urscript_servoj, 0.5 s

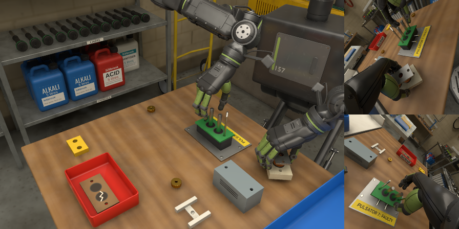R joints 121 33 -103 130 -101 91 -71, 395 -104 899, -1 -3 -100, 97 -25 0, 47, tips 15 16 124, 24 77 125, 7 78 125, -10 41 65, -21 39 56. L joints 95 55 -91 130 79 -56 25, 384 100 832, 0 1 -100, -59 81 1, 50, tips 15 -13 124, 21 -78 125, 4 -78 125, -12 -78 122, -28 -74 109. Torso joints 249. Base. Camera 1013 278 1416, -61 -52 -60, -65 76 0
servoj([2.1181, 0.5743, -1.7946, 2.2623, -1.7692, 1.5819, -1.2377]) # right
rq_move(131) # right
set_thumb([0.015, 0.016, 0.124]) # right
set_index([0.024, 0.077, 0.125]) # right
set_middle([0.007, 0.078, 0.125]) # right
set_ring([-0.010, 0.041, 0.065]) # right
set_little([-0.021, 0.039, 0.056]) # right
servoj([1.6551, 0.9635, -1.5918, 2.2622, 1.3830, -0.9838, 0.4340]) # left
rq_move(121) # left
set_thumb([0.015, -0.013, 0.124]) # left
set_index([0.021, -0.078, 0.125]) # left
set_middle([0.004, -0.078, 0.125]) # left
set_ring([-0.012, -0.078, 0.122]) # left
set_little([-0.028, -0.074, 0.109]) # left
set_torso([0.249])
set_base([0.000, 0.000, 0.0000])

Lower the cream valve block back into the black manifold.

servoj([2.1635, 0.5856, -1.7459, 2.2302, -1.6979, 1.6069, -1.2918]) # right
rq_move(130) # right
set_ring([-0.010, 0.041, 0.067]) # right
set_little([-0.021, 0.039, 0.059]) # right
servoj([1.6576, 0.9632, -1.5902, 2.2622, 1.3862, -0.9859, 0.4340]) # left
rq_move(161) # left
set_thumb([0.015, -0.043, 0.118]) # left
set_index([0.022, -0.062, 0.122]) # left
set_middle([0.004, -0.068, 0.123]) # left
set_ring([-0.012, -0.074, 0.121]) # left
